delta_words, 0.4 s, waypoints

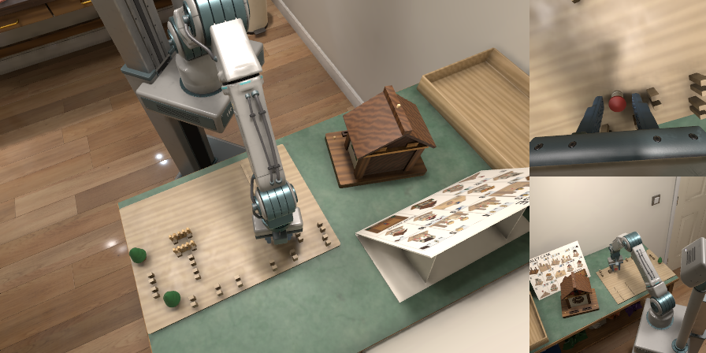R -12 803 274, 0 100 0, 99 0 15, 40. Base. Camera 841, -5 87 49, 100 6 0

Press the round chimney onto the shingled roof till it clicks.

R up 3 away 1 close 40 B500500500
